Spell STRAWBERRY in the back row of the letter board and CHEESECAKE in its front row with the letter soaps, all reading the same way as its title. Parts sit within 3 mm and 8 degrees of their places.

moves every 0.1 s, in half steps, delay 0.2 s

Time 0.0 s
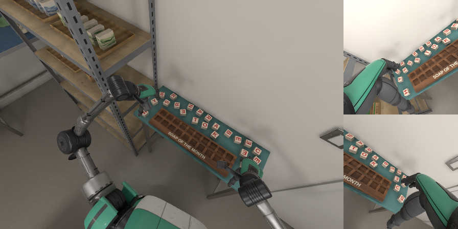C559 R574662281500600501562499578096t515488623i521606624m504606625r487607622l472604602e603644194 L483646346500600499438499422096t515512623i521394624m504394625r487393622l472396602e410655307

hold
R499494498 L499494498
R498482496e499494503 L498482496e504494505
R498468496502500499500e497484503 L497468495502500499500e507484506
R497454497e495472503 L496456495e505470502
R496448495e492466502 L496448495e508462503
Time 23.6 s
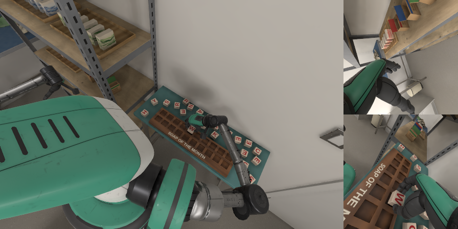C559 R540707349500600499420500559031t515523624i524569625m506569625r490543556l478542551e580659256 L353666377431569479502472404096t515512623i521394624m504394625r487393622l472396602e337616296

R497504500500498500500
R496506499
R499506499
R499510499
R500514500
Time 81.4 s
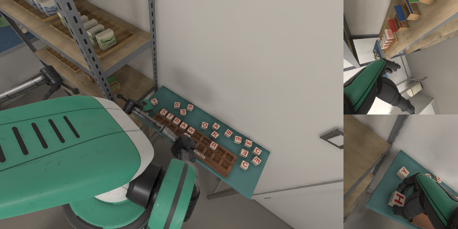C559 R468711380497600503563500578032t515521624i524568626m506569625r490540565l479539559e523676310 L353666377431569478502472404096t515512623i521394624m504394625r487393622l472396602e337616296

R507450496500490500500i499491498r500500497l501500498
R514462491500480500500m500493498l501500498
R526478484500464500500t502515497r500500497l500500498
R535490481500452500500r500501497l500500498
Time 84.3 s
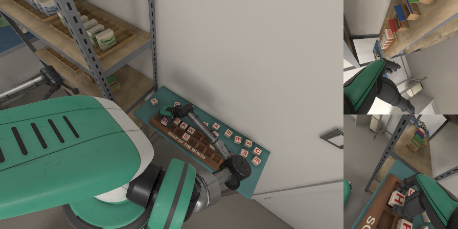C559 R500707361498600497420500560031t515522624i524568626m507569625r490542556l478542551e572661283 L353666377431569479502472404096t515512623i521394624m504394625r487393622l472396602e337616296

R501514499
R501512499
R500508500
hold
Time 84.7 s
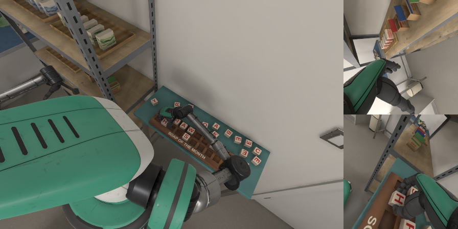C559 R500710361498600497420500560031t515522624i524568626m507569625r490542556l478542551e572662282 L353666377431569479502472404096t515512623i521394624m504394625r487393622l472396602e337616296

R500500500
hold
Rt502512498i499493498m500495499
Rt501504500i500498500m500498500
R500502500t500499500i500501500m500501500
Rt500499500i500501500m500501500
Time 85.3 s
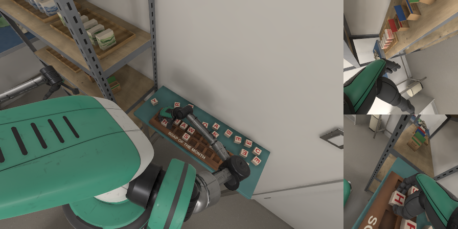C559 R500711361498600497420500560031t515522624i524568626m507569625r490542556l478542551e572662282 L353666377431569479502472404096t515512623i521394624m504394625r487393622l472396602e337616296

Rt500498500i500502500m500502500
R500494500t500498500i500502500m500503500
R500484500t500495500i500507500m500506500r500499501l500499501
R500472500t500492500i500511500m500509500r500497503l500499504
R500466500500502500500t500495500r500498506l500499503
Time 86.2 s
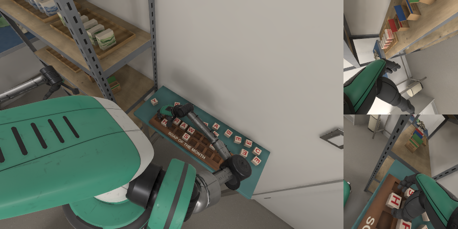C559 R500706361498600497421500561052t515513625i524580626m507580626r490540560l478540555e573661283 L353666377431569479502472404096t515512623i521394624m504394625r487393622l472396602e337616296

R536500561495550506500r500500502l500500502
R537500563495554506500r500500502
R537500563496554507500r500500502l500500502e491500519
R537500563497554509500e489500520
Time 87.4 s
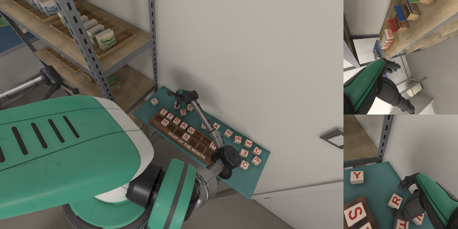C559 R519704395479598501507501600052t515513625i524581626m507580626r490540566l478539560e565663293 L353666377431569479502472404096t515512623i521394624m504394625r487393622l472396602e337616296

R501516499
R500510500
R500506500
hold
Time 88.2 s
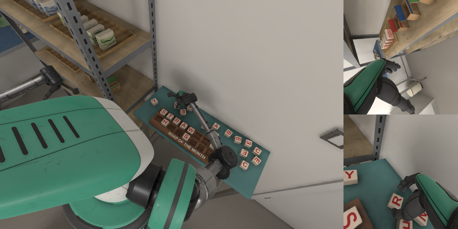C559 R520710397479598502512500599052t515513625i524581626m507580626r490540566l478539560e563665293 L353666377431569478502472404096t515512623i521394624m504394625r487393622l472396602e337616296

R500528500t500505500i500494500
R499512501t500505500i500493500m500494500
Rt500504500i500492500m500494500
Rt500504500i500492500m500494500
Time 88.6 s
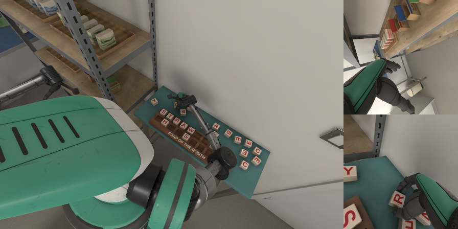C559 R520714397479598502512500599043t515518625i524576626m507575626r490540566l478539560e563666293 L353666377431569479502472404096t515512623i521394624m504394625r487393622l472396602e337616296

Rt500504500i500492500m500494500
R501498499t500500499i499497499m500494500
R501488499t500504499i499496499m499498499
R500474500t501511498i499494498m499497498r500500499l500500498
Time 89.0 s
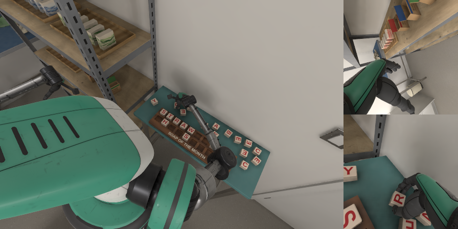C559 R520714397479598502512500599033t515520625i524568627m507568626r490540566l478539560e563667293 L353666377431569479502472404096t515512623i521394624m504394625r487393622l472396602e337616296

R500456500t502517497i499493498m499496497r500500497l501500497
R500448497500502500500t502517497i499492498m500494498e513478504
R511448486500510500500i499491498r500500497l501501497
R522458471500522500500t501516497r500500497
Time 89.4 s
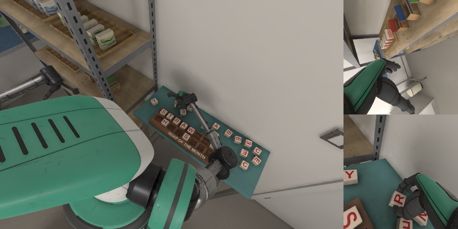C559 R520708397479598503512500599032t515521624i524567626m506568625r490540564l479539558e563665293 L353666377431569478502472404096t515512623i521394624m504394625r487393622l472396602e337616296

R538472451500536500500l501500498
R550484432497548500500r500500497l500500498
R560494419497556500500
R562498416499562501500r500501497l500500498
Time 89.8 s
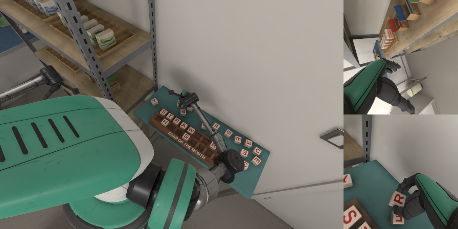C559 R525701390480598507530499595031t514521624i524567626m506568625r490540561l479539555e568663289 L353666377431569478502472404096t515512623i521394624m504394625r487393622l472396602e337616296

R564502415499564501500
R564502415497562500500l500501498e524490446
R564502415497562500500r499501498
R565502416497562500500
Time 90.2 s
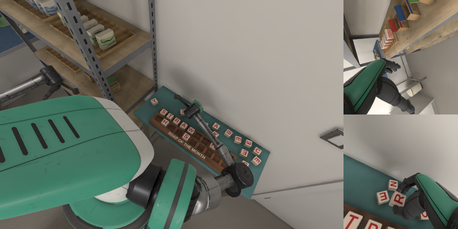C559 R538700373484598515567500574031t514521624i524567626m506568625r491541558l479539553e574663276 L353666377431569478502472404096t515512623i521394624m504394625r487393622l472396602e337616296

R564502417497564500500
R563502416497564500500t502516497r500502499l500501499
R563502416497564500500
R564502415497564500500
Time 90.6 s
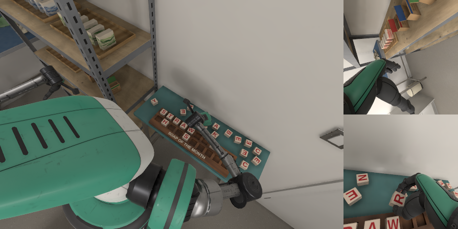C559 R551700356492598520592500538031t514521624i524567626m506568625r490541556l478541552e578661266 L353666377431569478502472404096t515512623i521394624m504394625r487393622l472396602e337616296

R565502416497564500500e513476460
R565502416497562500500
R565502416497564500500
R563502416499564501500
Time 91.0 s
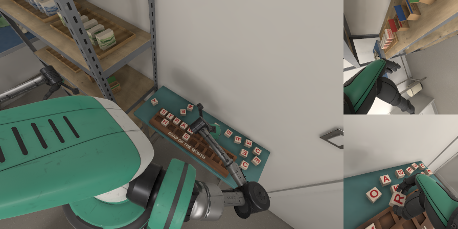C559 R565700339501598522600500495031t514521624i524567626m506568625r490543556l478542551e580657257 L353666377431569478502472404096t515512623i521394624m504394625r487393622l472396602e337616296

R558500423499558501500
R552502433497552500500
R539514449497540500500
R526526467499526501500
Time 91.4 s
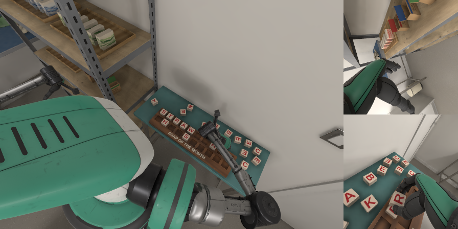C559 R577700323510598520589500455031t514521624i524567626m506568625r490543556l478542551e582651248 L353666377431569478502472404096t515512623i521394624m504394625r487393622l472396602e337616296

R515528484499512501500
R504524496
R500516500
R500510500
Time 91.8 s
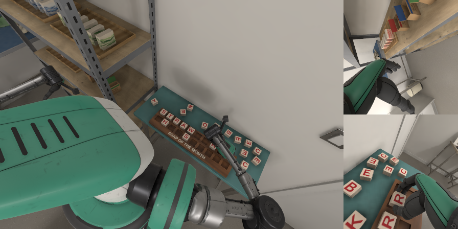C559 R582705317512598517581500441031t514521624i524567626m506568625r490543556l478542551e583649245 L353666377431569479502472404096t515512623i521394624m504394625r487393622l472396602e337616296

R500504500
hold
hold
hold
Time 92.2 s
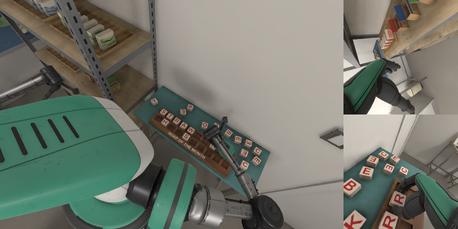C559 R582707317512598517581500441031t514521624i524567626m506568625r490543556l478542551e582650245 L353666377431569479502472404096t515512623i521394624m504394625r487393622l472396602e337616296

R500502500500504500500
R500506500500508500500
R500510500
R501514499
R500516500
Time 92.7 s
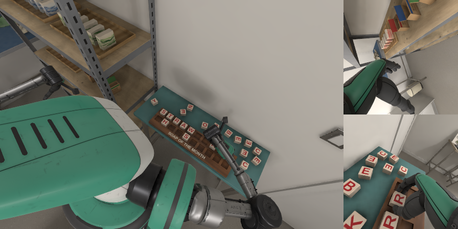C559 R582707317513598517579500438031t514521624i524567626m506568625r490543556l478542551e582651245 L353666377431569479502472404096t515512623i521394624m504394625r487393622l472396602e337616296

R500514500
hold
hold
hold
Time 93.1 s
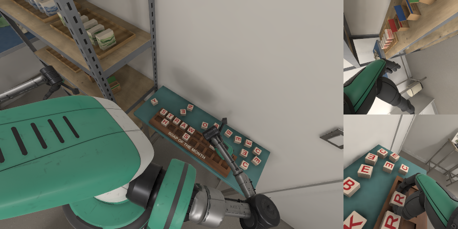C559 R582710317513598516579500438031t514521624i524567626m506568625r490543556l478542551e582652246 L353666377431569479502472404096t515512623i521394624m504394625r487393622l472396602e337616296

R500500500t502512498i499493498m500495498
R500502500t501504499i500498499m500498499
Rt500499500i500501500m500501500
Rt500499500i500501500m500502500
R500492500t500499500i500502500m500502500
R500484500t500498500i500503500m500503500
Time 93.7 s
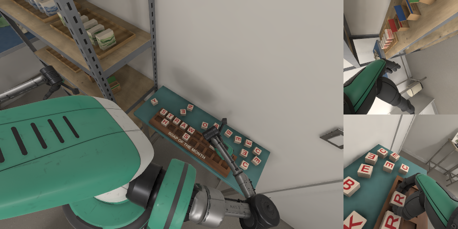C559 R582711317513598516579500438033t515520624i524568626m507568625r490543556l478542551e581652246 L353666377431569479502472404096t515512623i521394624m504394625r487393622l472396602e337616296

R500472500t500495500i500507500m500506500r500499501l500499501
R501468499t500492500i500512500m500510500r500499502
R514468500499498501500t500495500i499509500r500498506l501498505
R533476500496496504500t501498500r500499504l501499504
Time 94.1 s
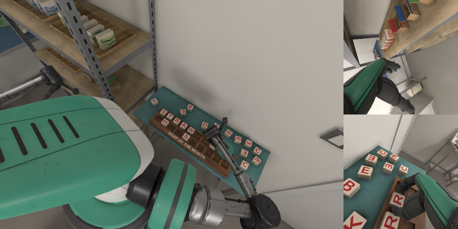C559 R582709317513598516579500438037t514518624i524570626m507571625r490543556l478542551e582651246 L353666377431569479502472404096t515512623i521394624m504394625r487393622l472396602e337616296

R559486501492494506500r500499503
R579494500487492507500r500498503l500500502
R592498499487492507500r500498503
R595498499487490507500r500499503l500500502
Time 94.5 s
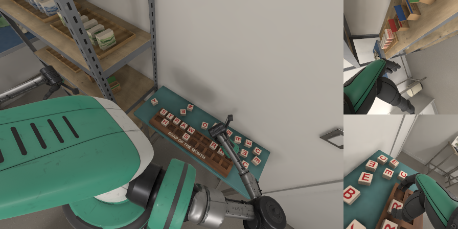C559 R588703317510599514580500440053t515513625i523580626m507580625r490541561l479540555e583647244 L353666377431569479502472404096t515512623i521394624m504394625r487393622l472396602e337616296

R589498499487490507500r500500502
R579500500489492509500l500500502
R558512500492494506500r500501501
R538524500494496503500r500501501
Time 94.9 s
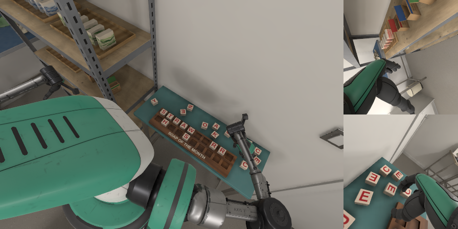C559 R607703316503600505584500445053t515513625i523580626m507580625r490539564l478540557e584644244 L353666377431569479502472404096t515512623i521394624m504394625r487393622l472396602e337616296

R520526499r500501501l501500501e500504506
R506522500
R500514500
R499510499
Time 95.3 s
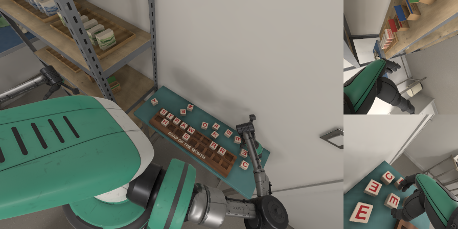C559 R615707316499600500585501448053t515513625i523580626m507580625r490540565l478539559e584645246 L353666377431569479502472404096t515512623i521394624m504394625r487393622l472396602e337616296

R500504500
hold
hold
hold
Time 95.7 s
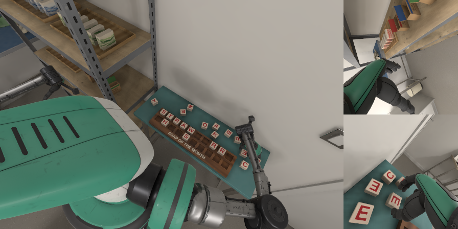C559 R616709316500600500585500448053t515513625i523580626m507580625r490540566l479540559e583646246 L353666377431569479502472404096t515512623i521394624m504394625r487393622l472396602e337616296

R499502499t500505500i500495500m500495500
R499506499500502500500
R499512499t500505500i500495500m500495500
R500514500t500502500m500499500
R500514500t500506499i500496499m500497499r500500499l500500499
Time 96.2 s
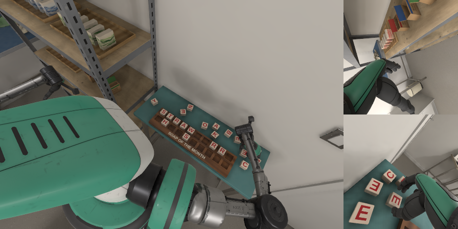C559 R615710316500600500585500447044t515517625i523576626m507576625r490540566l479540559e583646246 L353666377431569479502472404096t515512623i521394624m504394625r487393622l472396602e337616296

R500514500t499500500i500499500m500499500r499500500l500499500
R500510500t500505499i500497499m500497499r500500499
R500506500t500499500i500501500m500501500r500500501l500500501
hold
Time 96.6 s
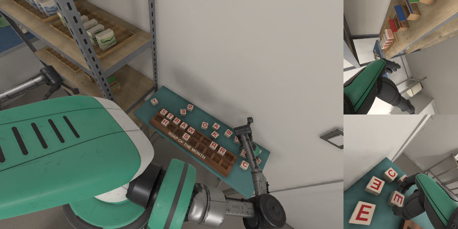C559 R615713316500600500585500447039t515520624i523573626m507574625r490540565l479539559e583647246 L353666377431569479502472404096t515512623i521394624m504394625r487393622l472396602e337616296

Rm500501501
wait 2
Rt500505500i500495500m500495500
Rm500495500
Rm500495500
